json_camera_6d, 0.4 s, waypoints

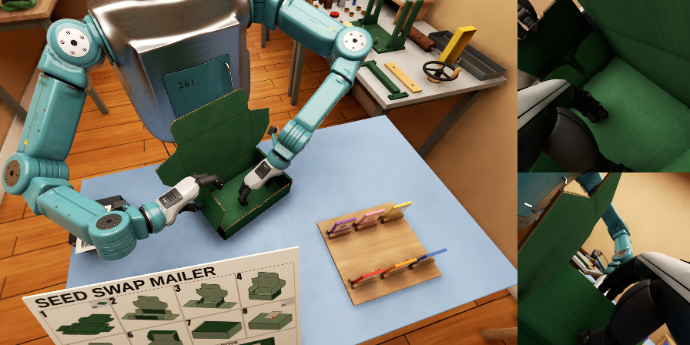R -128 57 615, 43 16 89, 62 -77 -16, 56, tips 15 11 124, 21 82 126, 4 82 125. L -9 59 752, -3 55 84, 80 -49 35, 74, tips 16 -2 124, 21 -87 126, 4 -93 124. Base. Camera 667, 0 -57 -82
{"right": {"position": [-0.128, 0.057, 0.615], "rotation": [-0.661, -0.617, 0.428, 0.618, -0.771, -0.157], "gripper": 0.056, "thumb": [0.015, 0.011, 0.124], "index": [0.021, 0.082, 0.126], "middle": [0.004, 0.082, 0.125]}, "left": {"position": [-0.009, 0.059, 0.752], "rotation": [-0.605, -0.677, 0.420, 0.796, -0.491, 0.354], "gripper": 0.074, "thumb": [0.016, -0.002, 0.124], "index": [0.021, -0.087, 0.126], "middle": [0.004, -0.093, 0.124]}, "base": [0.000, 0.000, 0.000]}

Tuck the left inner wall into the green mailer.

{"right": {"position": [-0.138, 0.068, 0.613], "rotation": [-0.660, -0.618, 0.427, 0.618, -0.770, -0.159], "gripper": 0.054, "thumb": [0.015, 0.013, 0.124], "index": [0.021, 0.082, 0.126], "middle": [0.004, 0.082, 0.125]}, "left": {"position": [-0.007, 0.064, 0.764], "rotation": [-0.605, -0.690, 0.398, 0.795, -0.501, 0.341], "gripper": 0.059, "thumb": [0.015, -0.005, 0.125], "index": [0.021, -0.089, 0.126], "middle": [0.004, -0.090, 0.125]}, "base": [0.000, 0.000, 0.000]}
